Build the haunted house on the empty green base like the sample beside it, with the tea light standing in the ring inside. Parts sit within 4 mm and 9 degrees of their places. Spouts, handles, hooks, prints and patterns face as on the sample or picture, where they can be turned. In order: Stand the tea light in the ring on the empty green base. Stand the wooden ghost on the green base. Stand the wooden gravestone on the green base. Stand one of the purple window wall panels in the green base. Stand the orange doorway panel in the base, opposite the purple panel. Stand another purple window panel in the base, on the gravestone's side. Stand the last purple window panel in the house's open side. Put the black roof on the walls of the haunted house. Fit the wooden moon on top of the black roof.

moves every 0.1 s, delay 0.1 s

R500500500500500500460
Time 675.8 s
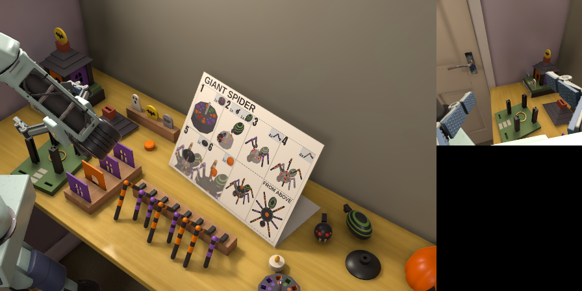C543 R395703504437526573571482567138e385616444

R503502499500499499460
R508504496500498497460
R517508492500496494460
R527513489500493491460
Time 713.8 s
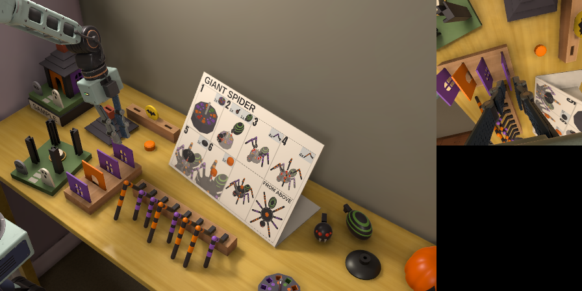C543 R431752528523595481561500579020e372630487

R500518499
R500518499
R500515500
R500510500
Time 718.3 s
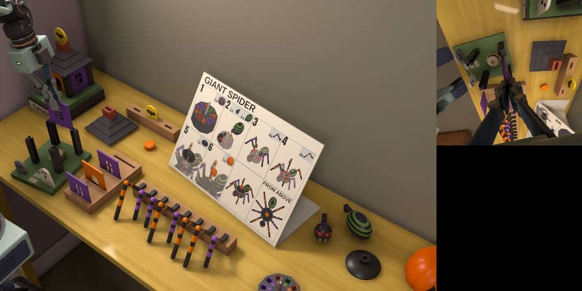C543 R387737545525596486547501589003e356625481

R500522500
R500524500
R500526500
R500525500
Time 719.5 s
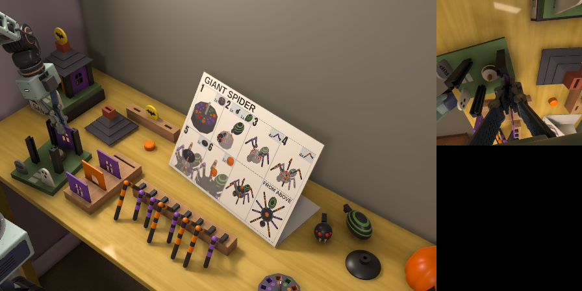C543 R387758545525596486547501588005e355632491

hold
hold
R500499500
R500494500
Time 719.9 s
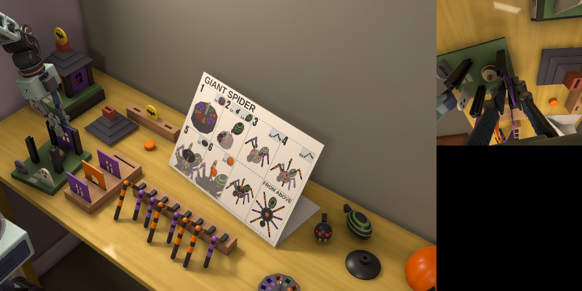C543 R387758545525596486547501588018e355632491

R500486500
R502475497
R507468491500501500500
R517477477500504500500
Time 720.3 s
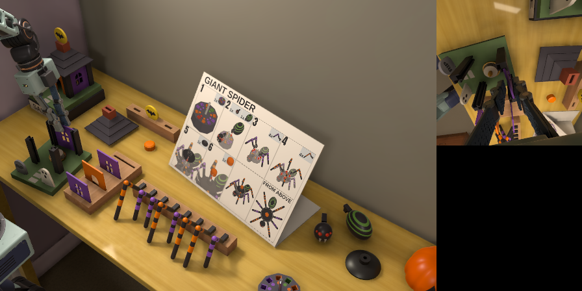C543 R388750544525596486547500588018e356627484

R526491463500505500500
R531499457500505500500
R531500458500505501500
R531500458500506501500
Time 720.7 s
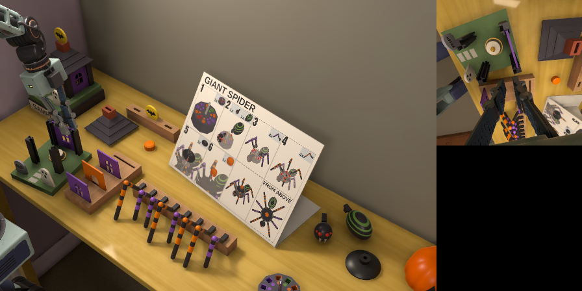C543 R399746528524596485553500585018e361621473

R530500458500506500500
R527502461499505500500
R523505468499504500500
R514509481
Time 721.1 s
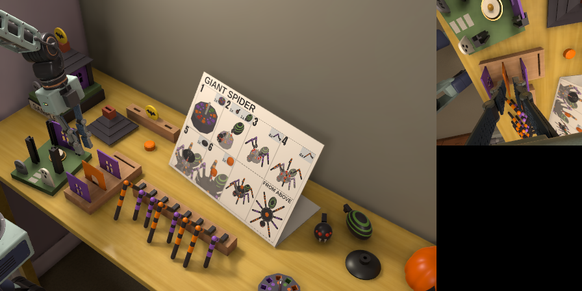C543 R412746510521596484560501580018e365619465

R506511492499501499500
R502507498
hold
R500500500
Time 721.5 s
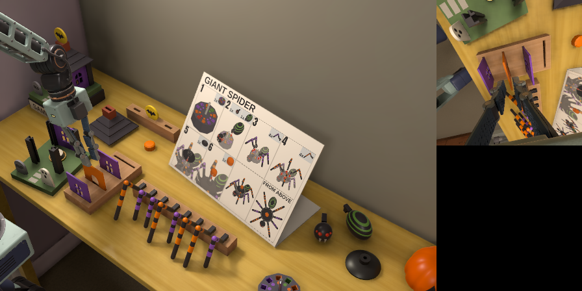C543 R414750506522596482561501579018e366619467

hold
hold
R499504500
R499509500
R500515501
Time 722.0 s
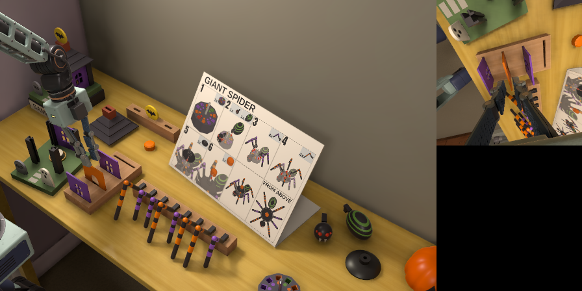C543 R414752506522596482561501579018e366620469

R500518500
R500518500
R500515500
R500510500
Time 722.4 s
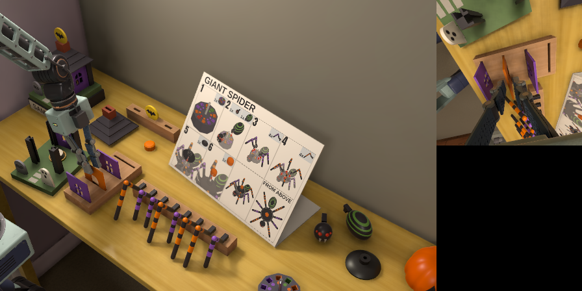C543 R414759506522596482561501579018e366623476

R500506500
hold
hold
R500500500501501500482
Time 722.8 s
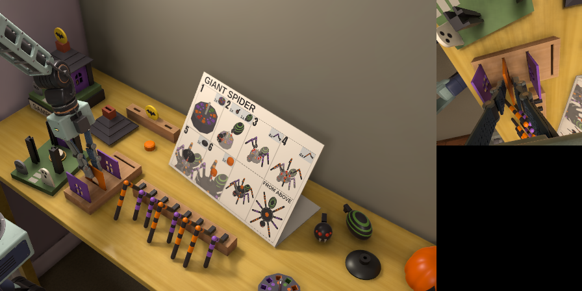C543 R414761506522596482561501579018e367623477

hold
R500500500500500500500
hold
hold
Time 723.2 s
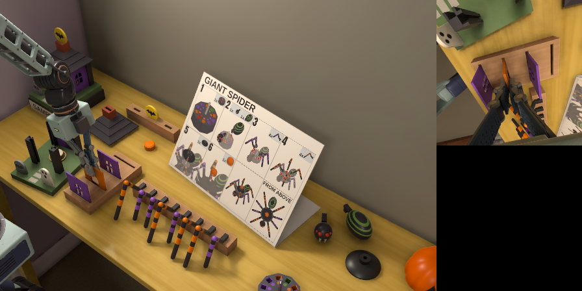C543 R414761506522596483561500579003e367623477

hold
R500499500
R500494500
R500488500
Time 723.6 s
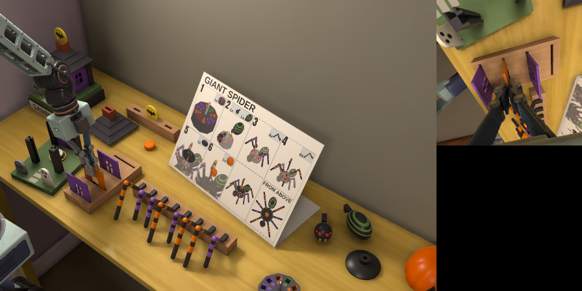C543 R414760506522596483561501579002e366623476

R500482500
R499478500
R498470501
R494463503
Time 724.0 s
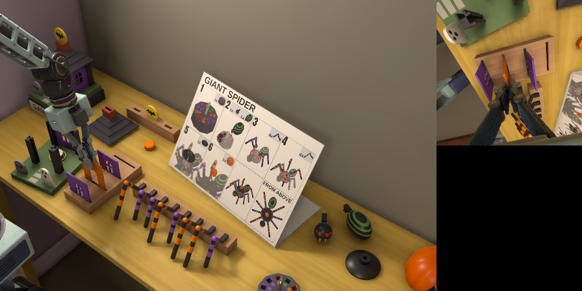C543 R414752506522596483561500579002e366619467

R485460507499498500500
R475461512499496500500
R465469517499495500500
R457481521500495500500
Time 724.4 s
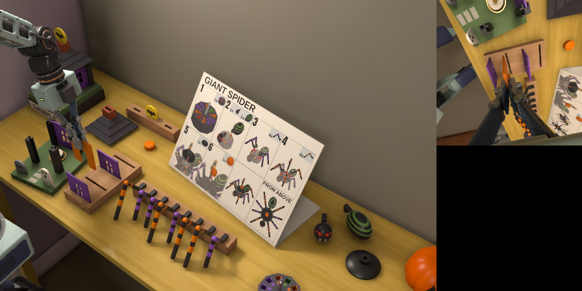C543 R404733511523596484557500582002e364616455

R453491524500494500500
R452497523500494501500
R455500522500495501500
R462502519500495501500
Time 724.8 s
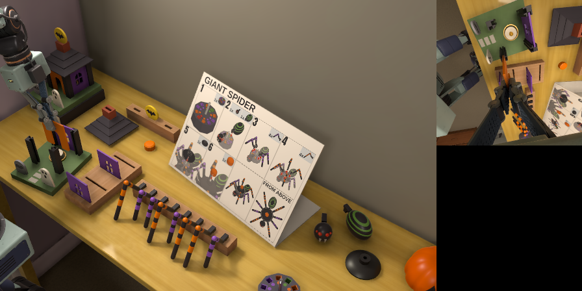C543 R384731521525596486550500587002e360616458

R474505513
R488507506500499501500
R497505502
hold
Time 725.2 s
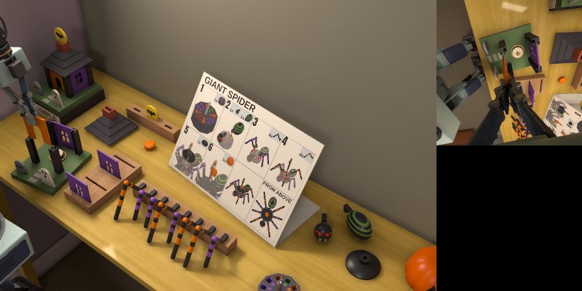C543 R376733525524596486547501588002e358617461

hold
hold
R500503499500499500500
R500507499
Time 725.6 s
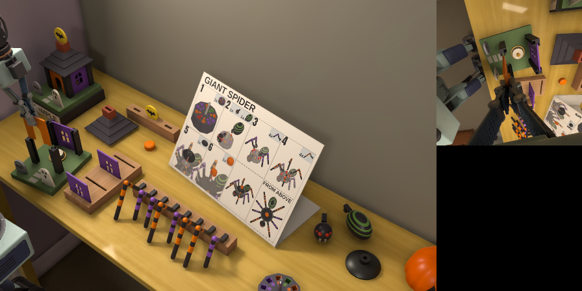C543 R376734525524596487547501588002e358617461

R500509500
R500509500
R500513500
R500518500
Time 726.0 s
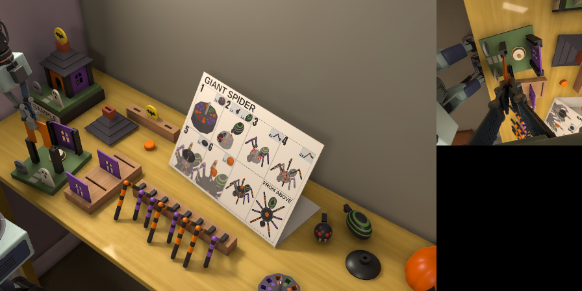C543 R376737525524596487547501588002e357618464

R500522500
R500524500
R500526500
R500525500
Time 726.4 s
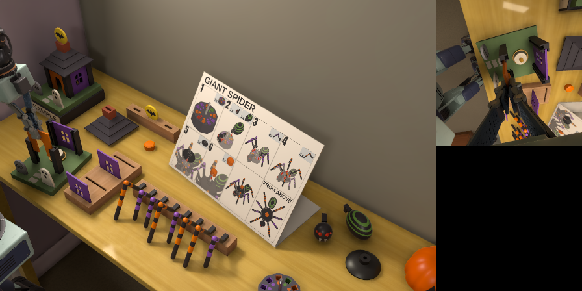C543 R376747525524596486547501588002e356621471

R500522500
R500518500
R500513500
R500508500
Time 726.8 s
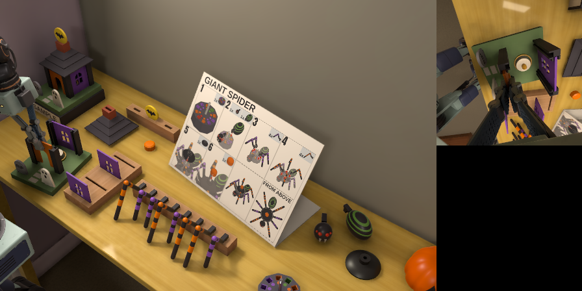C543 R376757525524596486547501588002e354623477

hold
R500501500
hold
hold
R500501500500500500512
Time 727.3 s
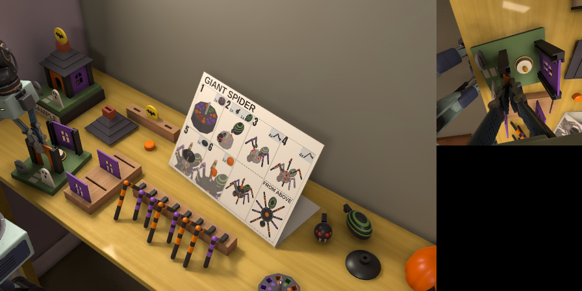C543 R376758525524596487547501588002e354624477

hold
hold
hold
R500496500
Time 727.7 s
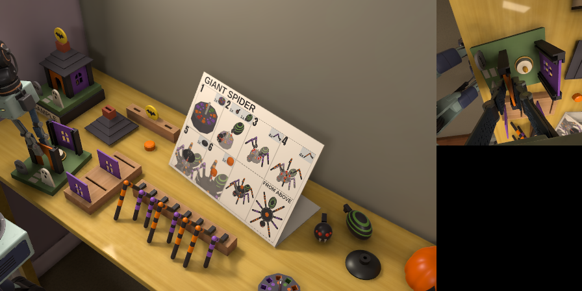C543 R376758525524596487547501588018e354624478

R500490500
R502481500
R506470499
R519471497500502500500
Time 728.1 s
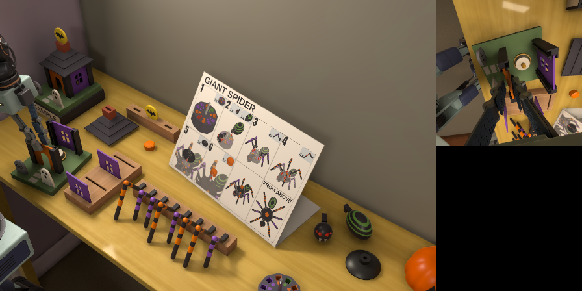C543 R378750525524596487547500588018e356621471

R537484494500504500500
R549496492499505500500
R553500491499506499500
R552500491500506499500
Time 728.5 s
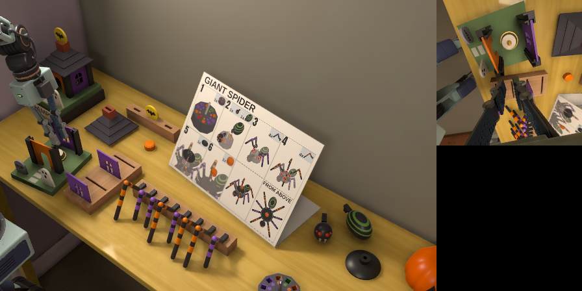C543 R397746522523596484553501585018e361620469

R553500491500505499500
R550502492500505499500
R543504493500505499500
R532507494
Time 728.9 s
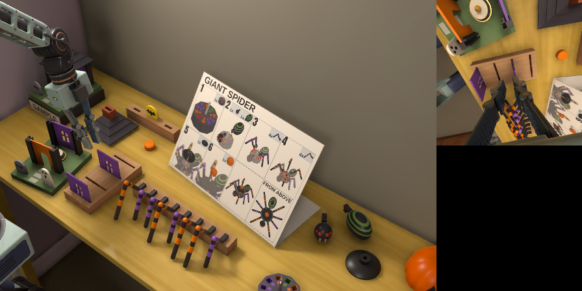C543 R420747518522596482560501580018e368622474

R517511498501501499500
R505510499
hold
hold
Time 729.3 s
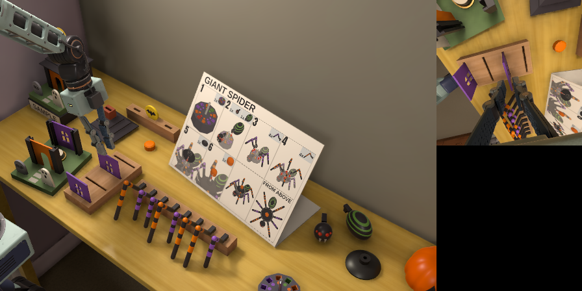C543 R422750517522596483561500579018e369623476

hold
hold
R500504501499501500500
R500509501
R500515501
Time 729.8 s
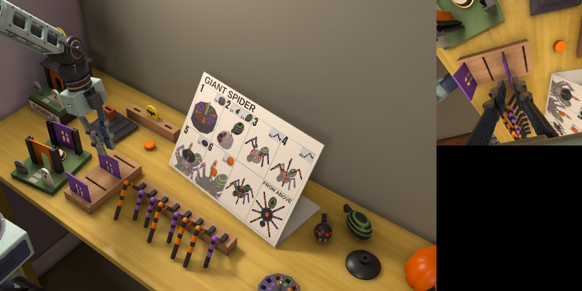C543 R422752517522596482561501579018e369624478

R500518500500501501500
R500518499
R500514500
R499509500
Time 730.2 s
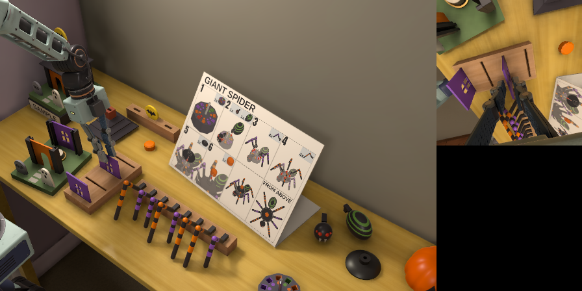C543 R423759517521596481562502578018e371627484

R500506501
R500503500
hold
R500500500500500500482
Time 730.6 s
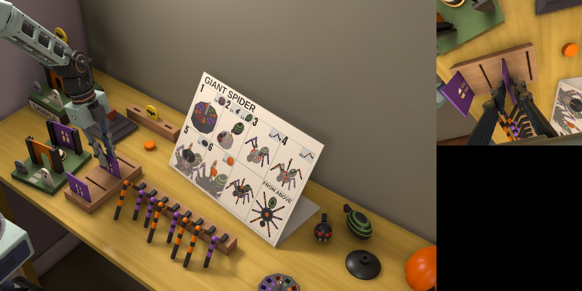C543 R422761517521596482562501578018e371628485

hold
hold
hold
hold
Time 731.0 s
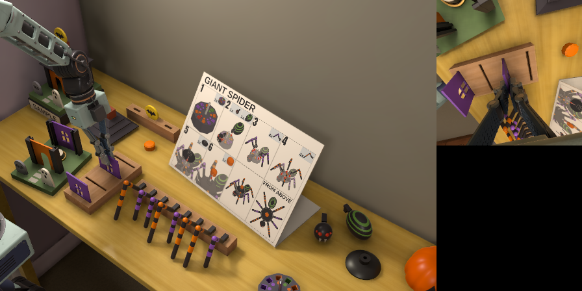C543 R422761517521596481562501578003e371628485

hold
hold
hold
R500498500
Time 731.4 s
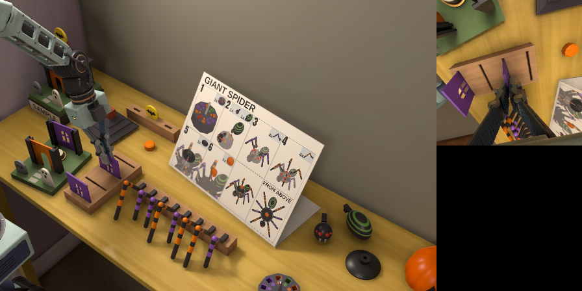C543 R422761517521596482562501578003e371628485

R500493500
R500487500
R500481500
R499476500500499500500
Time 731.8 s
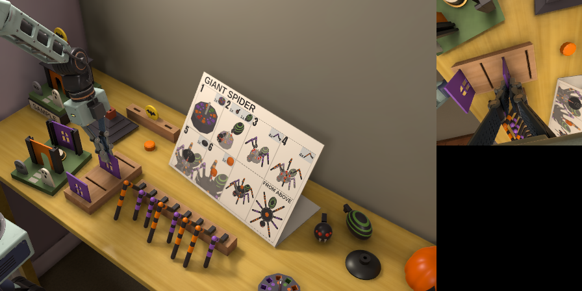C543 R422757517521596482562501578003e370626481

R497468501500497500500
R493462503500494500500
R486463505499489500500
R481468508499484500500
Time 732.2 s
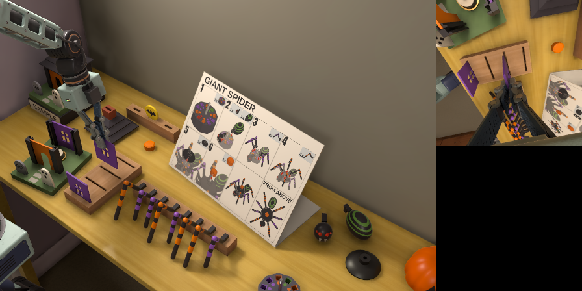C543 R420742518522596484556501583003e367620469

R479477510500482500500
R478484510500481500500
R477491509499482500500
R477494510500481500500
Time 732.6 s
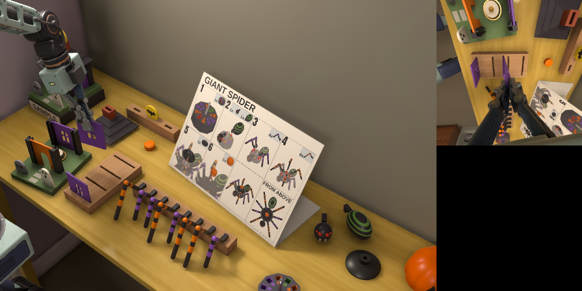C543 R411733522526596491531501595003e365617460

R477496510500481501500
R477498509500481501500
R477500510500481501500
R477500510500481501500
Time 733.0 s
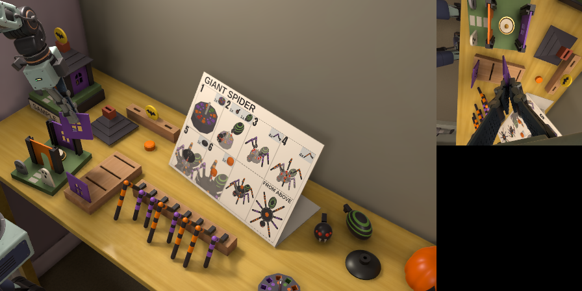C543 R399731527528596499498501600003e363616456

R478500510500481500500
R478500510501481500500
R477500510500481501500
R477500510500481501500
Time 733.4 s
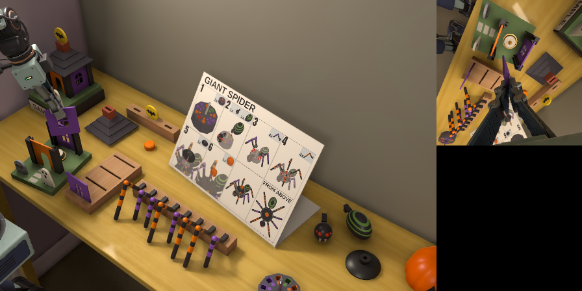C543 R391731531527596507473501596003e362616453

R477500510500481500500
R478500509500481500500
R477500509500481501500
R477500510501481501500
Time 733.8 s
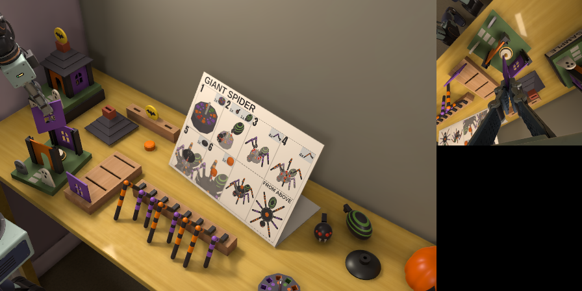C543 R379731536523596514443501582003e362615452

R479500509501481501500
R483501507500481500500
R490503505500481500500
R496504502500482501500
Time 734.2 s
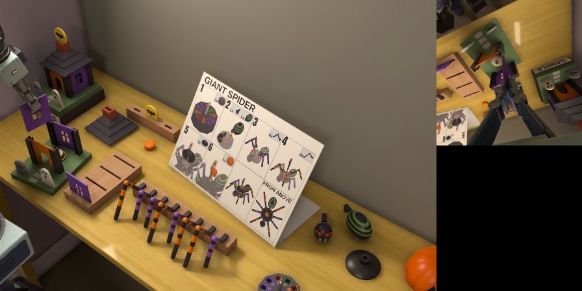C543 R372732539518596520424501565003e361615452

R501503500500485501500
R501503499500489500500
R500502500500494500500
hold
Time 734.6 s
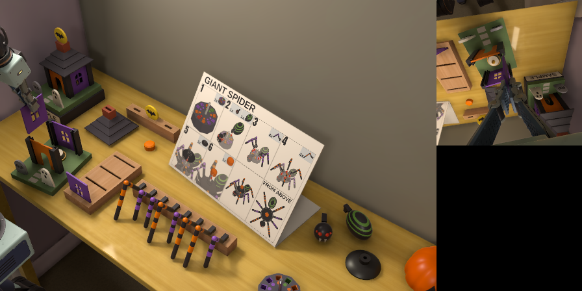C543 R372733539512596523412500548003e362615451

hold
hold
R500504499500500499500
R500507499500499498500
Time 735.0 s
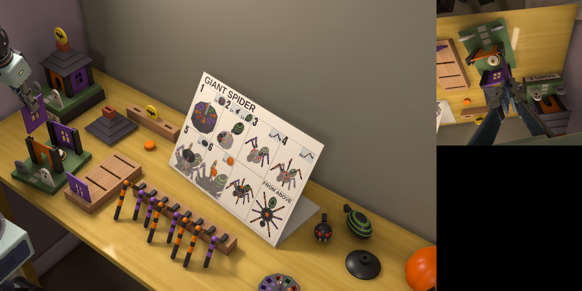C543 R372733539512596523412500547003e362615451

R500508499
R500509500
R500513500
R500518500
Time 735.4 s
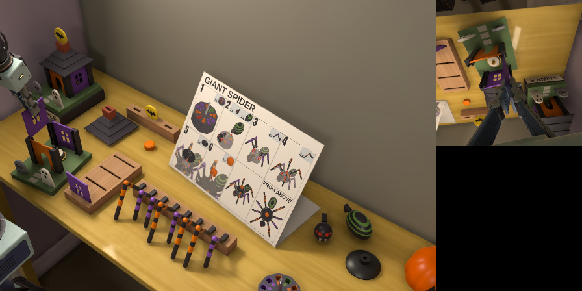C543 R372738539514596523412501547003e362616454

R500522500
R500525500
R500526500
R500525500
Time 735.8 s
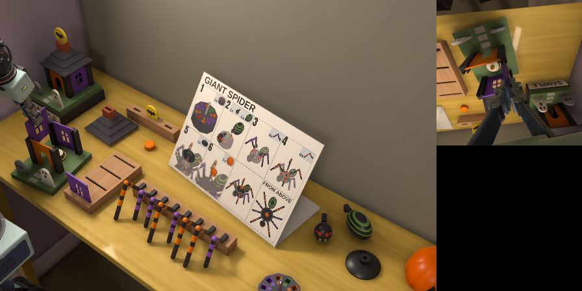C543 R372749539514596523412501547003e361618462

R500522500
R500518500
R500513500
R500508500
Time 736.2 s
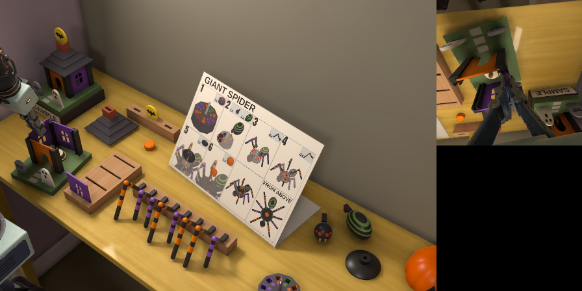C543 R372757539514596523412501547003e360620469

R500503500
R500501500
hold
hold
R500501500500500500512
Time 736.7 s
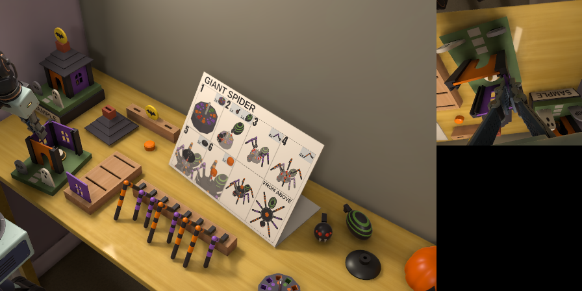C543 R372758539514596523412501547003e359620470

hold
hold
hold
R500496500
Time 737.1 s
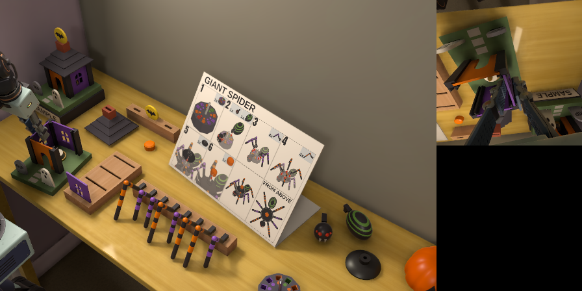C543 R372758539514596523412501547018e359620470

R500490500
R500483500500502500500
R500477499500506500500
R501477498500511500500
